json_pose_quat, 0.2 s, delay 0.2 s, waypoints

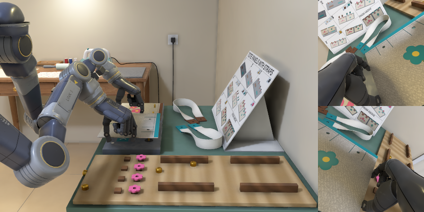R 402 188 68, 1 10 -100, 100 -1 1, 39, tips 13 9 125, 15 83 126, 6 44 71, -9 40 63, -21 39 56. L 402 427 69, 2 -10 -99, -100 0 -2, 43, tips 13 -7 124, 14 -87 125, 6 -44 72, -10 -40 64, -22 -39 58. Base. Camera 561 -758 473, -4 95 -30, 100 4 -1
{"right": {"position": [0.402, 0.188, 0.068], "rotation": [0.030, -0.708, -0.704, -0.039], "gripper": 0.039, "thumb": [0.013, 0.009, 0.125], "index": [0.015, 0.083, 0.126], "middle": [0.006, 0.044, 0.071], "ring": [-0.009, 0.040, 0.063], "little": [-0.021, 0.039, 0.056]}, "left": {"position": [0.402, 0.427, 0.069], "rotation": [0.029, 0.707, -0.706, 0.044], "gripper": 0.043, "thumb": [0.013, -0.007, 0.124], "index": [0.014, -0.087, 0.125], "middle": [0.006, -0.044, 0.072], "ring": [-0.010, -0.040, 0.064], "little": [-0.022, -0.039, 0.058]}, "base": [0.000, 0.000, 0.000]}

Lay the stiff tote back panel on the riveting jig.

{"right": {"position": [0.399, 0.217, 0.051], "rotation": [0.028, -0.710, -0.702, -0.041], "gripper": 0.041, "thumb": [0.016, 0.008, 0.125], "index": [0.015, 0.086, 0.126], "middle": [0.006, 0.044, 0.068], "ring": [-0.010, 0.040, 0.061], "little": [-0.021, 0.040, 0.054]}, "left": {"position": [0.400, 0.453, 0.051], "rotation": [0.032, 0.703, -0.710, 0.044], "gripper": 0.045, "thumb": [0.015, -0.006, 0.124], "index": [0.015, -0.088, 0.125], "middle": [0.006, -0.044, 0.073], "ring": [-0.010, -0.041, 0.064]}, "base": [0.000, -0.001, 0.000]}
